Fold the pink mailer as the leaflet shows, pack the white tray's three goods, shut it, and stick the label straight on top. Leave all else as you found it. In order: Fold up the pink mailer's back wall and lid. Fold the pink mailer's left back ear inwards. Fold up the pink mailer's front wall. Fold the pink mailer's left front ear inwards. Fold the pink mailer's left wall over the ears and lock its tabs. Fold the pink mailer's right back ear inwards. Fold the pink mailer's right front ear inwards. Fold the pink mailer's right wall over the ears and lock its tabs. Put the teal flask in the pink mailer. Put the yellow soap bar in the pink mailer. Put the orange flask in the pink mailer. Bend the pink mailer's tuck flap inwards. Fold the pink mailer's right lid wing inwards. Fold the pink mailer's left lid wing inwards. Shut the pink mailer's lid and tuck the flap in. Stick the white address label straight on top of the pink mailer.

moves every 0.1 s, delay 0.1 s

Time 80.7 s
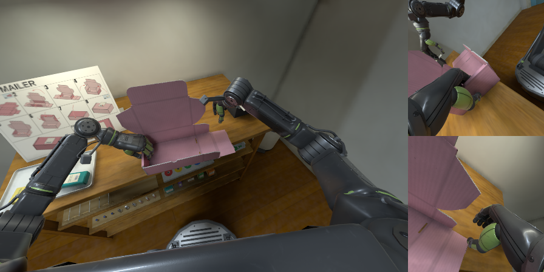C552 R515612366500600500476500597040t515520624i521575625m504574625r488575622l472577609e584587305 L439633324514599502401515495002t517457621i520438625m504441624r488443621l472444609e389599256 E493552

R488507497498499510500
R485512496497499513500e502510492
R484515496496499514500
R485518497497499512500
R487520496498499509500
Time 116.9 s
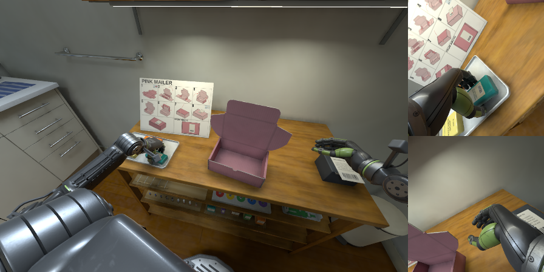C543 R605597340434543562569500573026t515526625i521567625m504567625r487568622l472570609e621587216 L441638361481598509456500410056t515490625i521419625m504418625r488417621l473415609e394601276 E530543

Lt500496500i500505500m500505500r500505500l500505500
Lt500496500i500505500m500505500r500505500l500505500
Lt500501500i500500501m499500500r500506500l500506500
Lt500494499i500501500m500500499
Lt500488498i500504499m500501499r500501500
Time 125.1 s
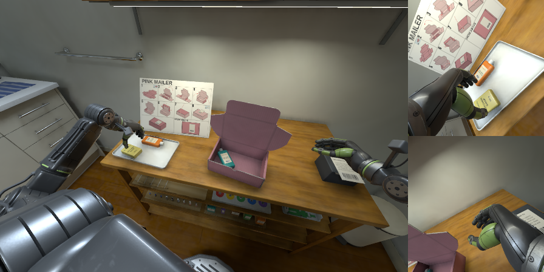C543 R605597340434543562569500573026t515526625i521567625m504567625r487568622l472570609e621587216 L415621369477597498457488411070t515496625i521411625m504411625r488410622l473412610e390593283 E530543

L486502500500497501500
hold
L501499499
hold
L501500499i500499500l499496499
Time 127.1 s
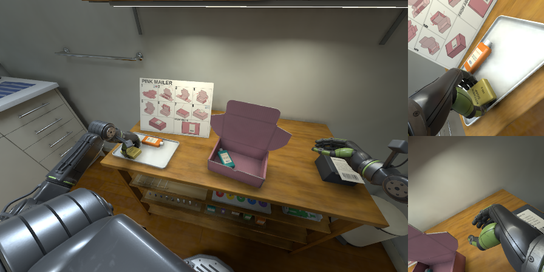C543 R605597340435543562569500573026t515526625i521567625m504567625r487568622l472570609e621587216 L408637368476597495463486408055t515490625i521419625m504419625r488420622l473418609e392599278 E530543

Lt500495500i500502500m501500500
Lt500488499i500504500m500501500r500501500
Lt501484498i500507499m500503499r500502500l500501500
hold
L500499499t500485498i500510498m500506499r500504499l500503500
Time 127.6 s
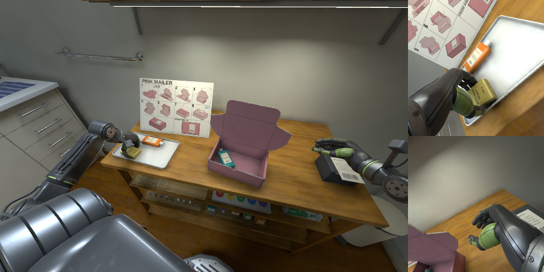C543 R605597340435543562569500573026t515526625i521567625m504567625r487568622l472570609e621587216 L408637368476597495463486408052t516488624i521421626m504420625r488422622l473422609e392599278 E530543

Li500510499
L500496499
L501482499m500504499
L501466499
L502462498
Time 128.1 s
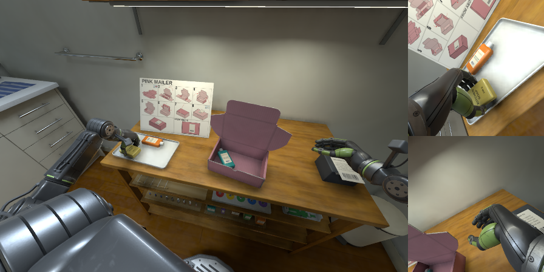C543 R605597340435543562569500573026t515526625i521567625m504567625r487568622l472570609e621587216 L408632369476597496463487408052t516488624i521421625m504421625r487422621l473425609e392598279 E530543

L504468497
L513476497500502500500
L523484495500505500500
L537487493500507500500t498484499m500504500
L549488491500509500500
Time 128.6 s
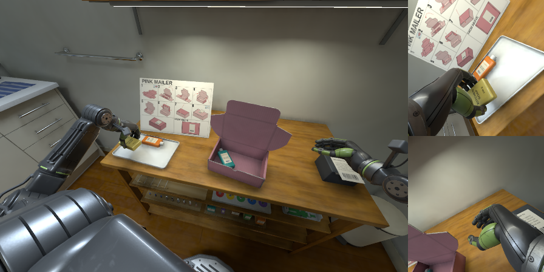C543 R605597340435543562569500573026t515526625i521567625m504567625r487568622l472570609e621587216 L415620367475597497459487410052t516488624i521421625m504421625r487422621l472425609e390593282 E530543

L560489489500510500500e499486518
L565490488500511500500e500481524
L564491488500512500500e503479529
L562493489500511500500e506477532
L558495489500510500500e511480533
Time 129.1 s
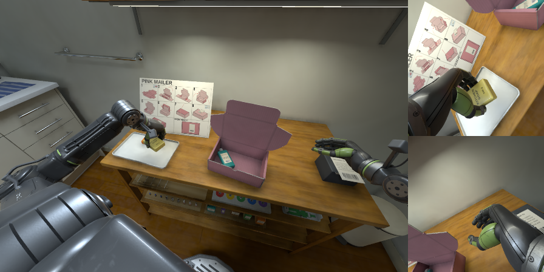C543 R605597340435543562569500573026t515526625i521567625m504567625r487568622l472570609e621587216 L451615362474597502440486421052t515489625i521422625m504421625r487422621l473425609e391583297 E530543

L554495490500510499500e519496531
L551496491500509499500e531520528
L555496491500510499500e543531528
L565496489500512499500
L570496488500513499500
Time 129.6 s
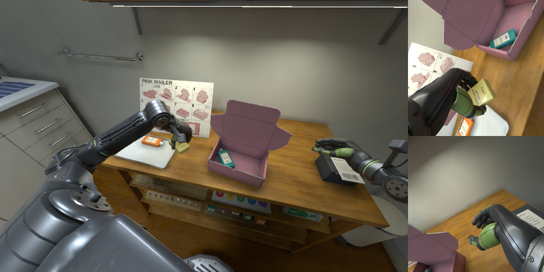C543 R605597340435543562569500572026t515526625i521567625m504567625r487568622l472570609e621587216 L478614358476597506427486433052t515489625i521422625m504421625r487422621l472425609e404588310 E530543

L568497488500512500500
L563498489501511500500
L561500489501511500500
L561501489500511499500t500484498i500508499
L561501490500511499500
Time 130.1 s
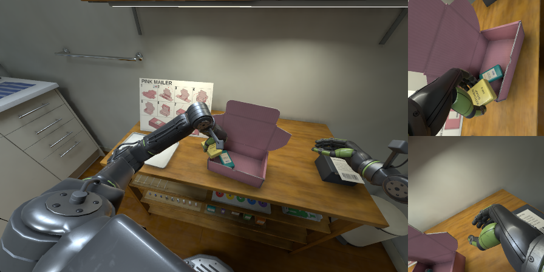C543 R605597340434543562569500573026t515526625i521567625m504567625r487568622l472570609e621587216 L513614352477597511415486450052t515489625i521422625m504421625r487422621l472425609e434598322 E530543

L559502490501511499500
L556502490501511500500
L548502492500509500500
L537502494500507499500
L525502495500505499500
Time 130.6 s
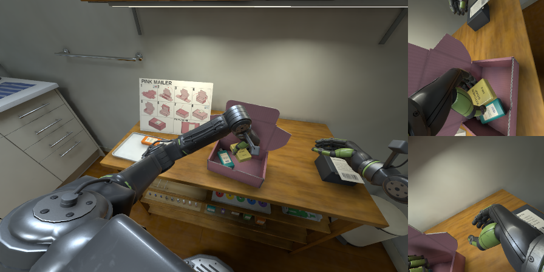C543 R605597340434543562569500573026t515526625i521567625m504567625r487568622l472570609e620587216 L543615347480597515407486467052t515488625i521422625m504421625r487422621l472425609e461597325 E530543

L512500498
hold
hold
hold
hold
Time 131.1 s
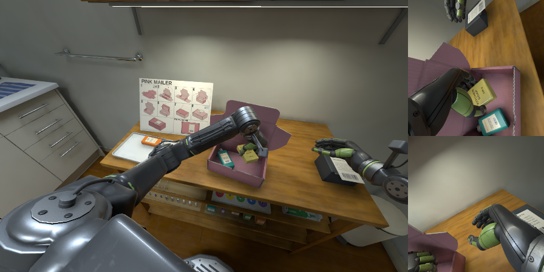C543 R605597340434543562569500573026t515526625i521567625m504567625r487568622l472570609e620587216 L548616347481597516406486470052t515488625i521422625m504421625r487422621l472425609e466597325 E530543

L498513499
L498527499
L497536499
L498537500
L498531500
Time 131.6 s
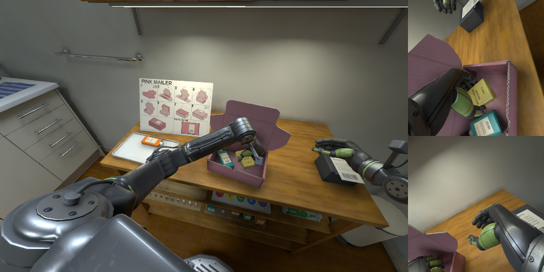C543 R605597340434543562569500573026t515526625i521567625m504567625r487568622l472570609e620587216 L547628346481597516406486470052t515488625i521422625m504421625r487422621l472425609e464601322 E530543

L499520500
L499512500
L499508499t501488499i499506499m500503499r500502500
L499503499t500496500i500502500m500501500r500501500
Lt500501500i500499500m500499500r500499500l500499500
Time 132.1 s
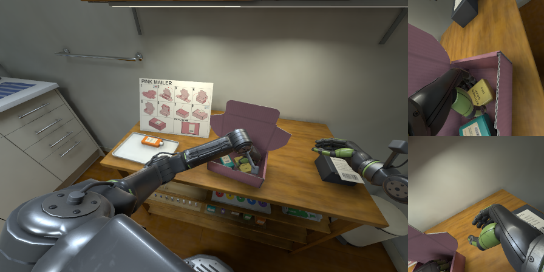C543 R605597340434543562569500573026t515526625i521567625m504567625r487568622l472570609e620587216 L547637347481597516406487470053t515490625i521421625m504421625r487422622l472425609e462605319 E530543

Lt500503500i501497500m500496500r500496500l500496500
Lt500503500i500496500m500495500r500495500l500495500
hold
hold
Li500498500
L499496500
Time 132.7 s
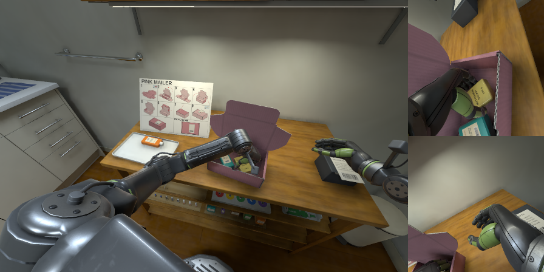C543 R605597340434543562569500573026t515526625i521567625m504567625r487568622l472570609e620587216 L547637346481597516406486470060t515493625i521418625m504416625r487417622l472420609e462605319 E530543

L499481500i500498500
L499463499r500499500l500499500
L499454499t500499500r500498500l500494500
L498456500t500502500i500496500m500496500r500495500l500490500
L488469503500498499500
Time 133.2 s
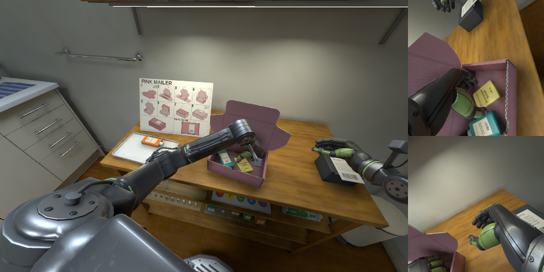C543 R605597340434543562569500573026t515526625i521567625m504567625r487568622l472570609e620587216 L547622347481597516406487470062t515493625i521416625m504416625r487416622l472416609e465599324 E530543

L475482507500495498500
L455490514500490497500l500499500
L440491519500487495500
L429492523501484494500
L425494524501484493500
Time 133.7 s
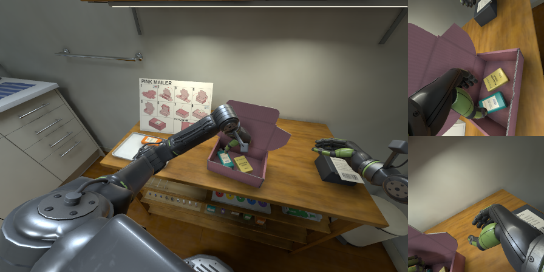C543 R605597340434543562569500573026t515526625i521567625m504567625r487568622l472570609e620587216 L526614354485598514411493455067t515495625i521412625m504412625r487412622l472409609e443599323 E530543

L428496523501485494500
L433498522500485495500
L436500521500486495500
L437502520501486495500
L436504521501486495500
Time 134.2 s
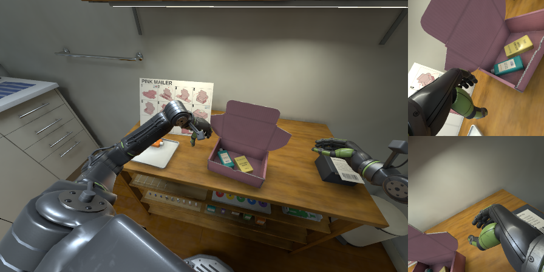C543 R605597340434543562569500573026t515526625i521567625m504567625r487568622l472570609e621587216 L493613365492599512425501434067t515495625i521412625m504412625r487412622l472409609e416596314 E530543

L436505521501486494500e458483470
L435505521501486494500e466488470
L437506520501486495500e476496472
L440507520501486495500
L444507518501487496500
